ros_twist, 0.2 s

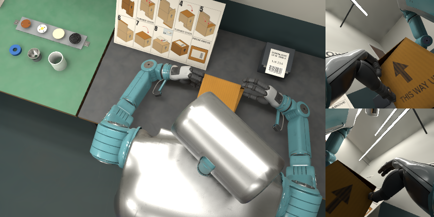R 438 -86 975, 10 97 -24, 2 24 97, 68, tips 14 4 124, 21 87 125, 4 87 125. L 437 62 936, 10 -93 -35, -4 35 -94, 34, tips 15 17 121, 19 -31 93, 4 -33 89. Base. Camera -89 54 2102, 30 10 -95, 32 -95 0

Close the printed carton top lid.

right_twist: {linear: {x: 0.019, y: -0.120, z: 0.007}, angular: {x: -0.33, y: 0.01, z: -0.10}}
right_gripper: {position: 0.055}
right_thumb: {thumb_x: 0.000, thumb_y: 0.000, thumb_z: 0.000}
right_index: {index_x: 0.000, index_y: 0.000, index_z: 0.000}
right_middle: {middle_x: 0.000, middle_y: 0.000, middle_z: 0.000}
left_twist: {linear: {x: 0.020, y: 0.107, z: 0.038}, angular: {x: -0.22, y: -0.02, z: 0.13}}
left_gripper: {position: 0.037}
left_thumb: {thumb_x: 0.000, thumb_y: 0.000, thumb_z: 0.000}
left_index: {index_x: 0.000, index_y: 0.000, index_z: 0.000}
left_middle: {middle_x: 0.008, middle_y: -0.007, middle_z: 0.009}
cmd_vel: {linear: {x: 0.000, y: 0.000}, angular: {z: 0.00}}
